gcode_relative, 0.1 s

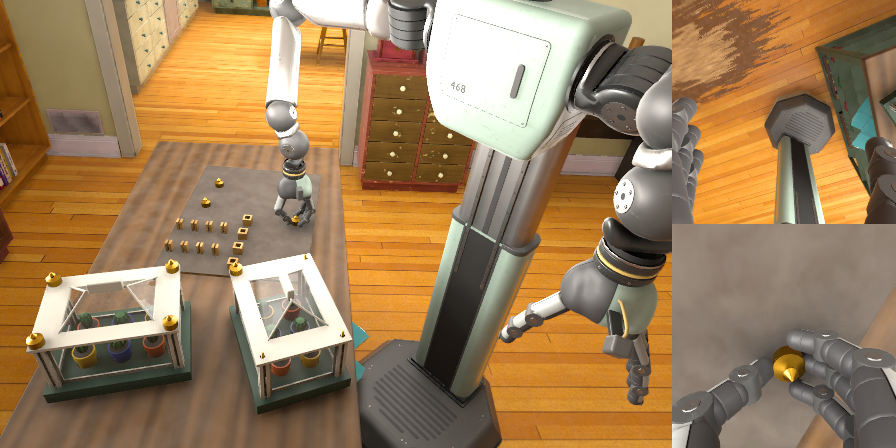R 268 -397 29, -1 1 -100, -94 35 1, 20, tips 0 -16 143, 23 11 144, 0 22 147, -23 10 144. L 448 382 378, -1 0 -100, 40 -92 0, 126, tips 0 76 145, 23 -74 147, 0 -74 147, -23 -74 147. Base. Camera 931 440 847, -56 -56 -61, -74 67 6

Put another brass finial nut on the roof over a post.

T1 G91 G1 X3.2 Y4.3 Z8.9 A-0.2 B0.0 C1.8 S5.0
